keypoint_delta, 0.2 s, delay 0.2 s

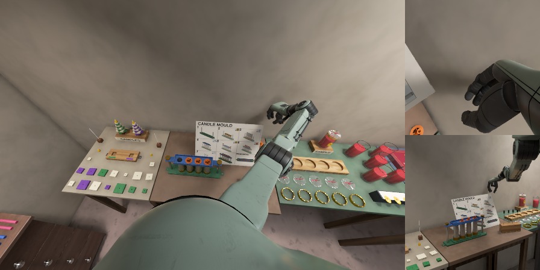R 444 650 652, 13 98 18, -29 -14 95, 21, tips 20 36 149, 31 76 150, 8 76 150, -14 48 80. Base. Camera 923, 0 78 63, 100 0 0

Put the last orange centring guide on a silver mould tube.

R501510500500500496498499504t500500500i500500500m500500500r500500499 B500500500
